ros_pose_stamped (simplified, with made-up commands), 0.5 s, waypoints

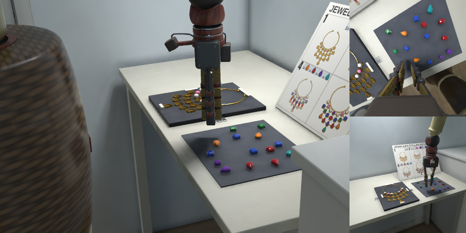R 525 138 847, 2 1 -100, -57 -82 -1, 19. Camera 57 -674 1246, 39 83 -39, 89 -44 -6
pose: {position: {x: 0.5250, y: 0.1382, z: 0.8473}, orientation: {x: -0.955, y: 0.298, z: -0.006, w: 0.006}}
gripper: {position: 0.0194}

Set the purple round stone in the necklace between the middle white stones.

pose: {position: {x: 0.4715, y: 0.0242, z: 0.8311}, orientation: {x: -1.000, y: 0.001, z: -0.003, w: 0.001}}
